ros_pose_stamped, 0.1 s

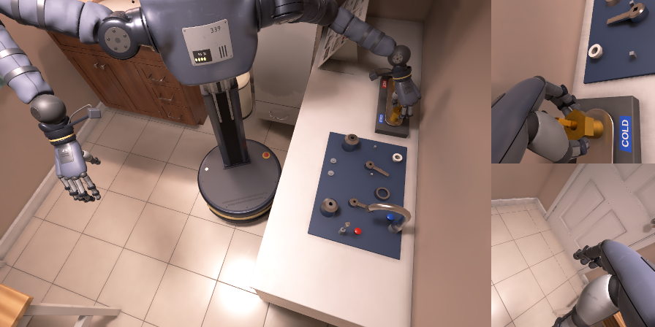R 351 -409 323, 0 0 -100, 100 0 0, 96, tips 15 -12 123, 21 106 124, 4 106 125, -13 107 122, -28 104 102. L 211 677 94, -1 17 -99, -100 -9 0, 36, tips 15 -20 124, 23 -71 126, 6 -71 125, -10 -42 56, -22 -42 51. Base. Camera 800 -1 1011, -49 3 -87, 21 97 -8
right_pose: {position: {x: 0.3510, y: -0.4091, z: 0.3227}, orientation: {x: -0.707, y: -0.707, z: 0.000, w: 0.000}}
right_gripper: {position: 0.0960}
right_thumb: {thumb_x: 0.0149, thumb_y: -0.0121, thumb_z: 0.1231}
right_index: {index_x: 0.0211, index_y: 0.1057, index_z: 0.1242}
right_middle: {middle_x: 0.0039, middle_y: 0.1063, middle_z: 0.1253}
right_ring: {ring_x: -0.0125, ring_y: 0.1067, ring_z: 0.1216}
right_little: {little_x: -0.0282, little_y: 0.1044, little_z: 0.1022}
left_pose: {position: {x: 0.2109, y: 0.6772, z: 0.0941}, orientation: {x: -0.735, y: 0.673, z: 0.063, w: 0.059}}
left_gripper: {position: 0.0360}
left_thumb: {thumb_x: 0.0152, thumb_y: -0.0199, thumb_z: 0.1243}
left_index: {index_x: 0.0233, index_y: -0.0709, index_z: 0.1256}
left_middle: {middle_x: 0.0062, middle_y: -0.0709, middle_z: 0.1252}
left_ring: {ring_x: -0.0098, ring_y: -0.0423, ring_z: 0.0562}
left_little: {little_x: -0.0220, little_y: -0.0422, little_z: 0.0508}
base: {forward: 0.0000, left: 0.0000, turn_left: 0.000}

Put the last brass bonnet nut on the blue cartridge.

right_pose: {position: {x: 0.3511, y: -0.4091, z: 0.3227}, orientation: {x: -0.707, y: -0.707, z: 0.000, w: 0.000}}
right_thumb: {thumb_x: 0.0149, thumb_y: -0.0120, thumb_z: 0.1231}
left_pose: {position: {x: 0.2112, y: 0.6775, z: 0.0928}, orientation: {x: -0.724, y: 0.685, z: 0.061, w: 0.059}}
left_gripper: {position: 0.0342}
left_thumb: {thumb_x: 0.0152, thumb_y: -0.0189, thumb_z: 0.1243}
left_index: {index_x: 0.0233, index_y: -0.0719, index_z: 0.1256}
left_middle: {middle_x: 0.0063, middle_y: -0.0719, middle_z: 0.1252}
left_ring: {ring_x: -0.0098, ring_y: -0.0413, ring_z: 0.0562}
left_little: {little_x: -0.0216, little_y: -0.0423, little_z: 0.0507}
